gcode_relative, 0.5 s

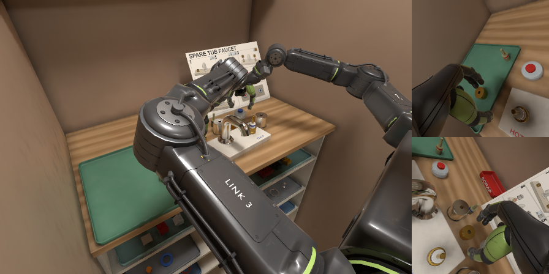R 586 -281 113, -1 0 -100, 90 44 -1, 56, tips 15 12 124, 24 82 125, 6 83 125, -10 41 66, -22 39 59. L 542 15 134, 2 4 -100, -71 -70 -4, 56, tips 15 -11 125, 24 -82 125, 7 -82 125, -10 -41 63, -22 -39 56. Base. Camera 111 354 505, 60 -56 -57, -69 -72 -1

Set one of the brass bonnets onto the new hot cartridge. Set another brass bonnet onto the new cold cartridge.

T1 G91 G1 X24.9 Y4.6 Z-50.9 A-0.1 B0.2 C7.8 S55.7
T2 G91 G1 X8.1 Y84.8 Z-49.6 A-1.6 B0.8 C6.3 S56.2
T2 M100 (ring) 0.0 1.0 1.5
T2 M100 (little) 0.4 0.0 2.9
